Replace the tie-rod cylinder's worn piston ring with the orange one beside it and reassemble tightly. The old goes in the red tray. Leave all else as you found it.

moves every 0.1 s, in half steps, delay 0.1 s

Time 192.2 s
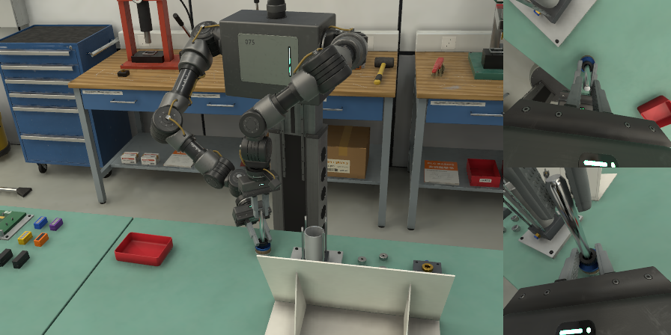C528 R495747592531550419407500464030e420678667 L493724595500600500408500460019e542615596

L502500499500378500500
L500500500500376500500e517520493
L500500500500376500500
L498498501498376501500
L500498500498376501500
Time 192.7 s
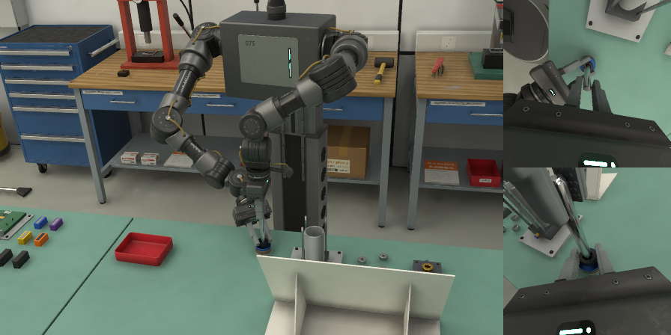C528 R495747592531550419407500464030e420679667 L494724595500600500486500401019e545622594

L501500502500374500500
L501500502500376500500
L501500502500376500500
L500500500500376500500e507520497
Re501500502 L500500500500376500500e500502500
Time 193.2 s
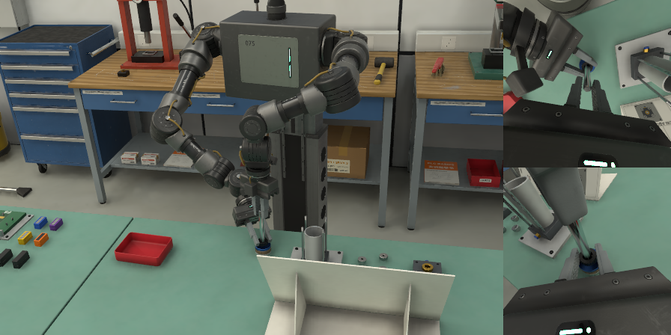C528 R495747592531550419407500464030e419679667 L494724595500600500579500438019e549629593

L498500501500376500500
L499500503500376500500e498496501
L501500502500376500500e500498500
Re500500500 L500498500500374500500e498496501
Re500500500 L501498502500374500500e498500501
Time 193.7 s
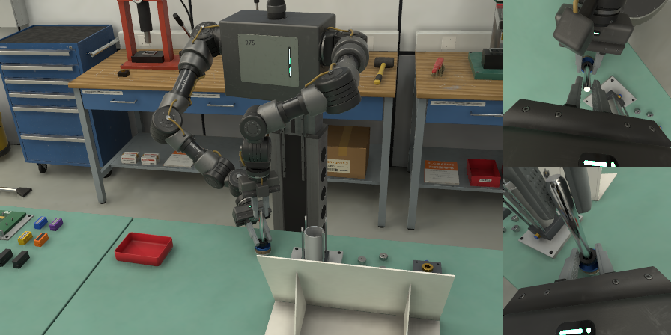C528 R495747592531550419407500464030e420679668 L494724595500600500593500537019e549629593

L500500500500376500500
Re498500501 L500498500500376500500e498498501
L500500500500376500500
L500498500500376500500e497492499
L501500502500374500500e499502498
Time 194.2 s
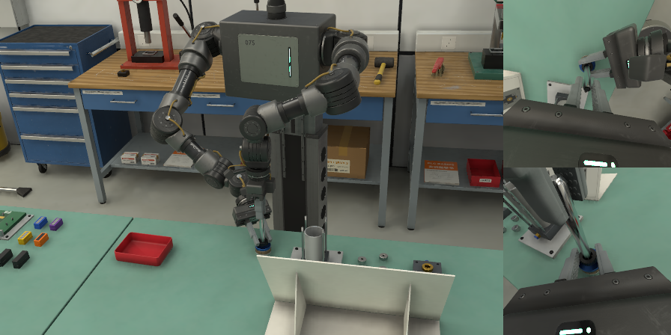C528 R495747592531550419407500464030e420679668 L493724594500600500515500599019e549630593

Re500500500 L501498502500378500500e496488502
L499500503500412500500
L500498500500458500500e497490499
L501500502
L500500500500500500481
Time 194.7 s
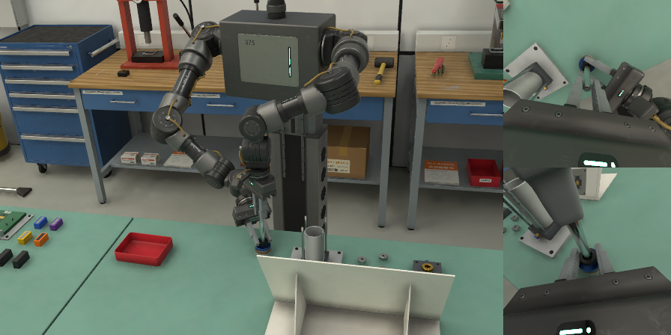C528 R495747592531550419407500464030e420679668 L494724594500600500447500585019e548629593

hold
hold
hold
L501498502500504500500
L501498502500538500500
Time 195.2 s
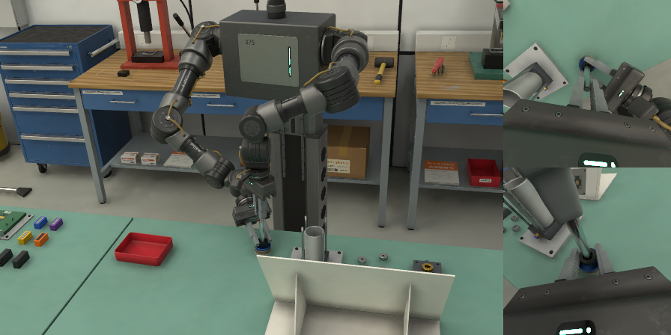C528 R495747592531550419407500464030e420679668 L493724594500600500448500585013e548629593

L501500502500582500500
L500500500500614500500e489476505
L500498500500622500500
L500498500500626500500
L501498502500626500500e485470506
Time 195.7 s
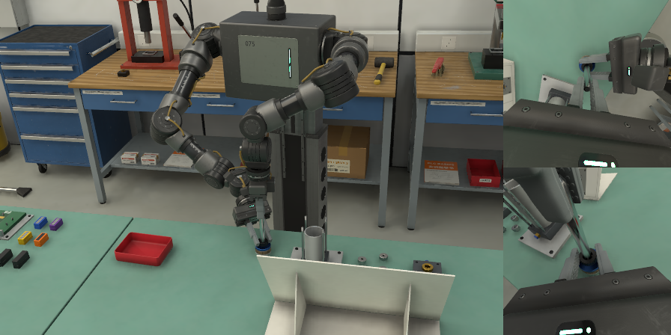C528 R495747592531550419407500464030e419679667 L494724595500600500520500598013e547625594

L501500502500624500500
L501498502500624500500
L501500502500626500500e484470509
L500498500500626500500e487484505
L500498500500626500500
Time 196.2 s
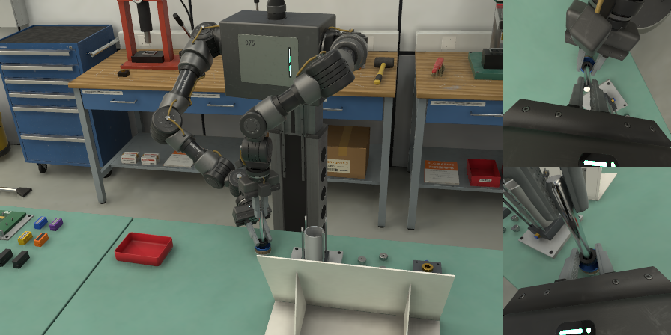C528 R495747592531550419407500464030e420679668 L494724595500600500595500532013e544618595

L500498500500624500500e504502498
R501498502 L500500500500624500500
L500498500500624500500e504506498
L500498500500624500500
L501500502500626500500e506502498
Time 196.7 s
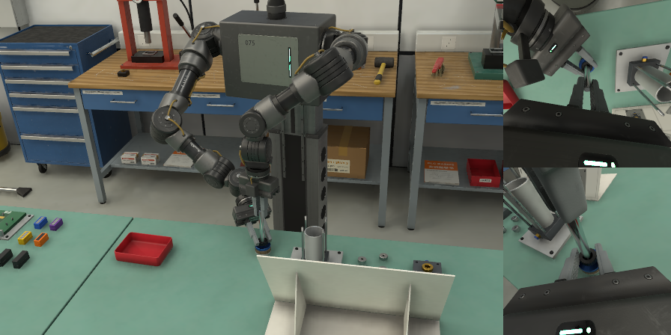C528 R495746592531550419407500464030e419679668 L494724595500600500576500435013e543617596

L500500500500626500500
L500500500500624500500e504502498
L500498500500624500500e506502498
L501500502500624500500e507504497
R500496500 L501500502500624500500e500500500
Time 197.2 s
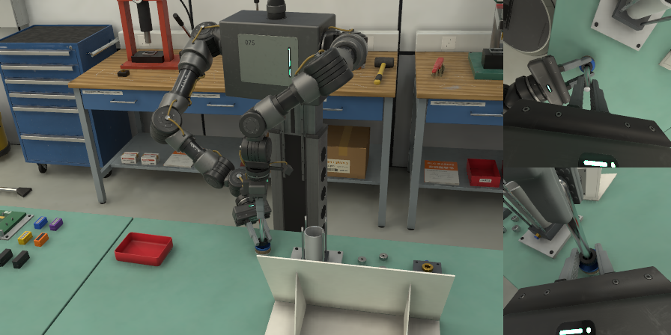C528 R495746592531550419407500464030e419679668 L494724595500600500481500402013e543617595

L500500500500624500500e500500500
R500496500 L498498501500626500500
R501496502 L500498500502622499500
L500498500500586500500
L501498502500542500500
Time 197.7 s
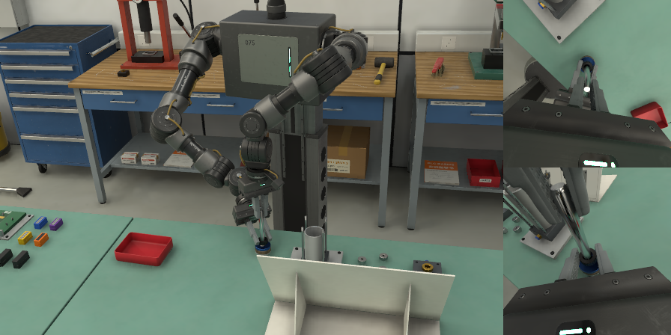C528 R495745592531550419407500464030e419678668 L494724594500600500406500465013e542616596

hold
L500498500
hold
R500500500
R498502501
R500504500500500500532
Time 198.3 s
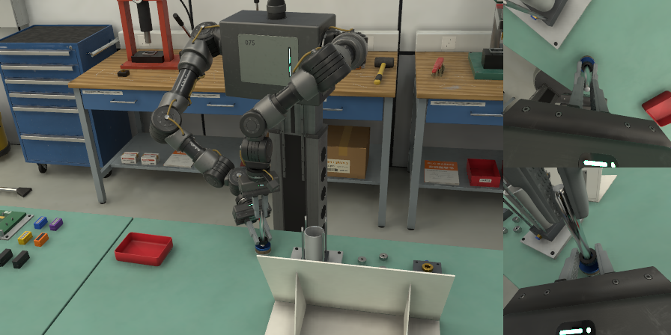C528 R495745592531550419407500464030e419678668 L494724595500600500403500474013e541615596

hold
hold
hold
hold
hold
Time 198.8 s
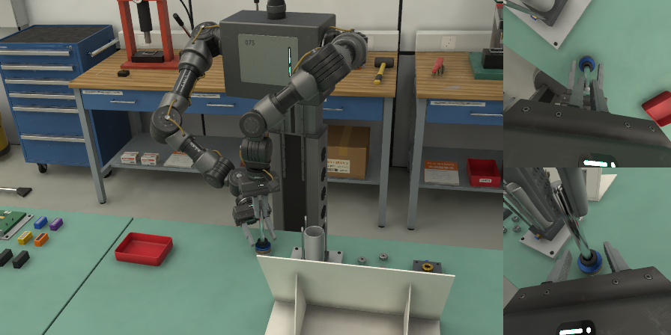C528 R495746592531550419407500464062e419679668 L494724595500600500403500474013e541615596

R499502503
R500510504
R500514504
R500514504
R499510503
hold
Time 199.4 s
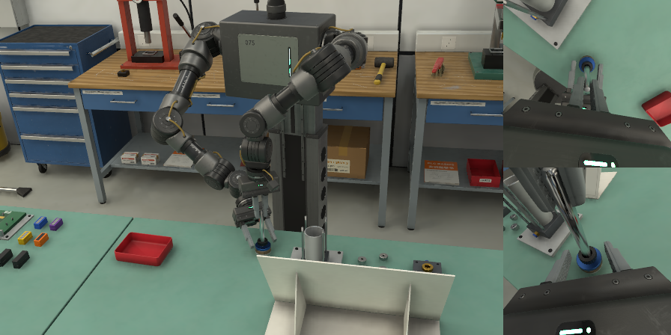C528 R494748592531550419407500464062e420680668 L494724595500600500403500474013e541615596

R501502502
hold
R501500502500500500460
R500500500500500500460
R500500500500500500460
R500500500500500500460
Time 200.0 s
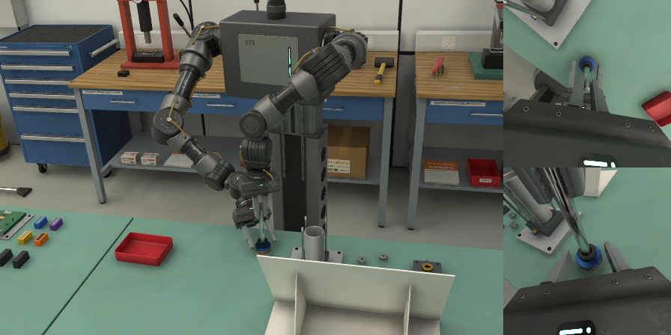C528 R494749593531550419407500464058e420681669 L494724595500600500403500474013e541615596

R500500500500500500490
R500500500500500500490
R500500500500500500490
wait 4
L500498500500500500510
L500498500500500500506
hold
hold
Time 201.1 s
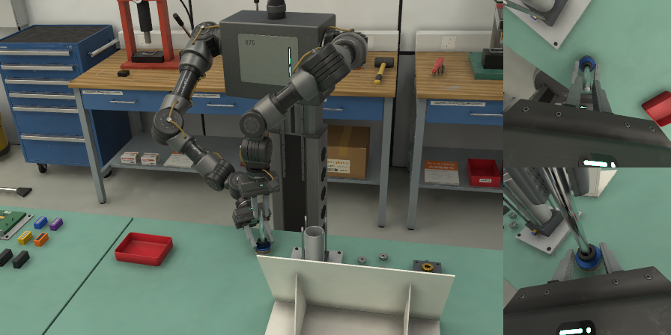C528 R494749592531550419407500464046e420681669 L494724594500600500403500474019e541615596

R500494500 L501494502
R500484500 L501478502
R500466500 L500460500500498500500
R501450502 L502442499497492503500
R501440502 L509440496497480508540
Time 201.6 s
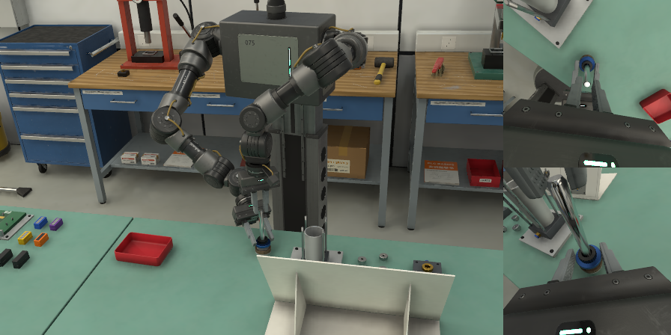C528 R495745592531550419407500464046e419679668 L494719594500600500404500473019e542612597

R500436500 L532454489495466515540
R500434500 L558480478495454519540
R502436499 L587508470495450524539e642530472
R502436499 L602526463496450526500e662552477
R501436497 L610534462498450527500e676564490
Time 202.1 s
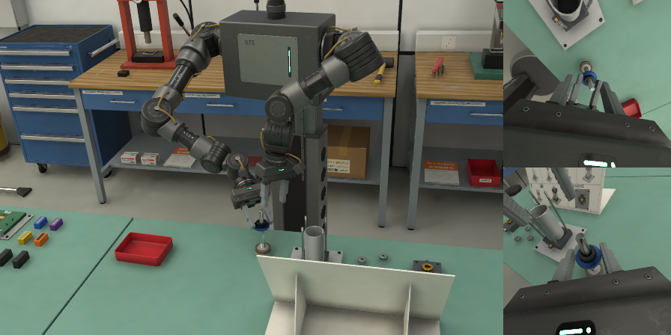C528 R494730593531550419407500464046e413671666 L506713590486599493418485444059e562608593

R502436499 L610534462500452526500e671572508
R500434500 L610534462502452525500
R498434501 L610536462503452527500
R496438500 L610536462505452528500
R488448498 L609534465506454530500
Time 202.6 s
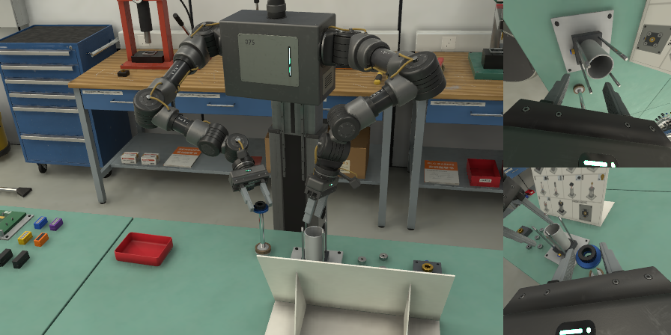C528 R494714593531550419407500464046e409662664 L532721580469594485452471417062e604624596

R476466495 L610534462508454529500
R459494491 L610536462509454531500
R438526487e466498521 L605536460511456532500
R426554484 L599542458511458532500
R424578485 L583550454514458533500
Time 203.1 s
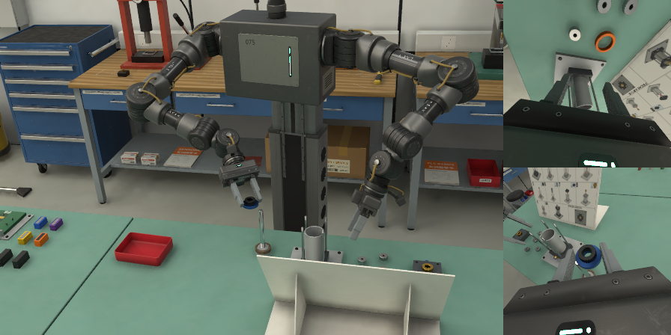C528 R485712590531550419407500464046e403657666 L559730571453585477495472404062e633634613

R434594487 L560560453515460535500
R446606490 L526564454517460534500e486542493
R462610492 L497556462517462536500e473546483
R476610495 L480538474519462535500
R484600498 L481520486518468532500
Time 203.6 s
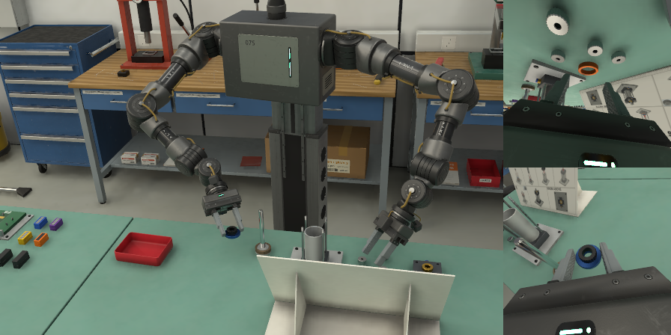C528 R472736587532550419407500464046e401668673 L568744561439573470533490406062e636644616

R492584501 L485508495510482519500
R499564503 L491504499
R501540502
R500522500 L498502501
R500512500
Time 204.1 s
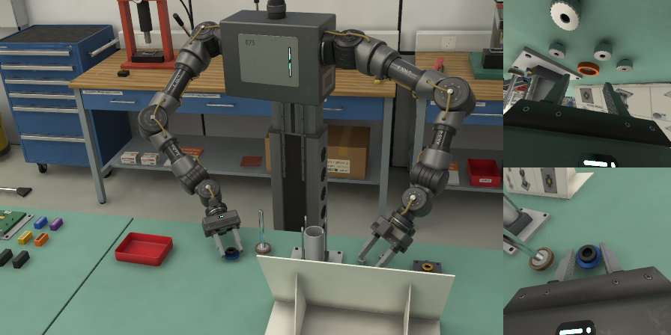C528 R471752587531550419407500464046e408680676 L566746559434568468544500410062e634649616

R501506502
hold
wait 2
R500500500500500500510
hold
R500500500
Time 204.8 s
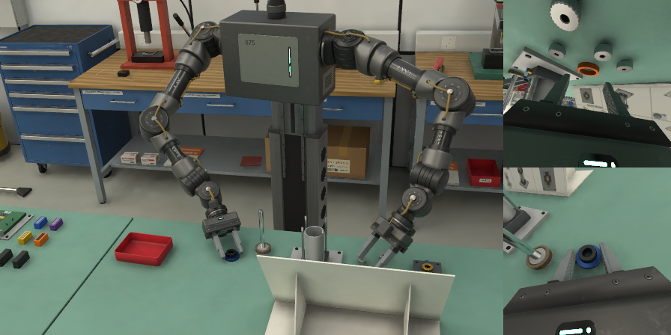C528 R471754587531550419407500464046e409681676 L566746559434568468544500410062e634649616

hold
R499494503
R496480510
R493466520501498502500e470470500
R497454529505492502500
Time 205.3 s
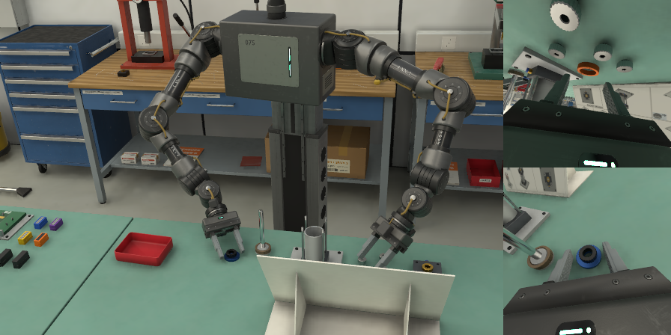C528 R470752588531550419407500464056e407680676 L566746559434568468544500410062e634649616

R513452536510484504506
R546456537518478507500
R577470537522472510500
R593484530523470512500
R584500523521470515500
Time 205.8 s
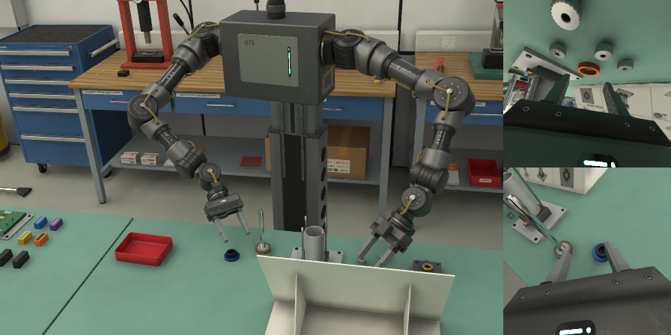C528 R477742596539559429412500452062e402668672 L565746560434568468544500410062e634649616

R557508513521470515500
R528512505518476512500
R511508500512486508500
hold
R502500499
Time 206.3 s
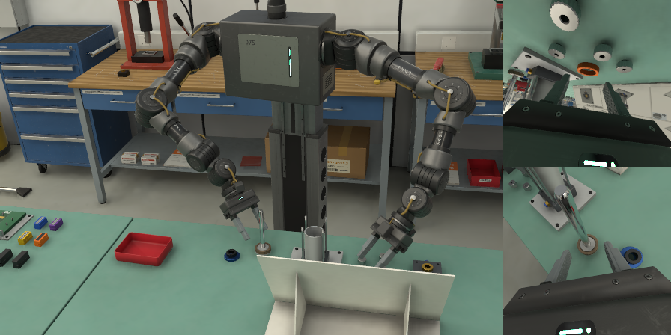C528 R490744599545573448424500435062e411661663 L566746559434568468544500410062e634649616

hold
hold
R506510493
R513522486
R520534476
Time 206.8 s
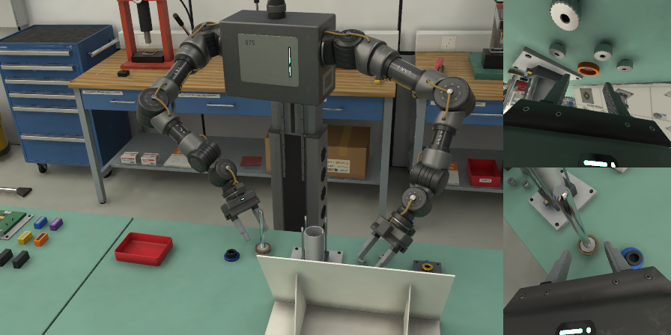C528 R491745598545573449424500434062e412661662 L566746559434568468544500410062e634649616

R523538473
R518532477
R513522486
R506510493
R504506498
